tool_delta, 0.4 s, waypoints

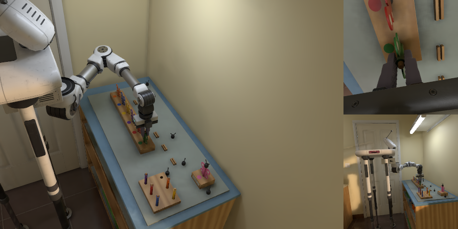R -38 1015 1007, 1 100 0, 89 -1 45, 13. Base. Camera 1117, 6 66 75, 100 -9 0

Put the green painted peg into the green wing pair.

R500500501500500500513
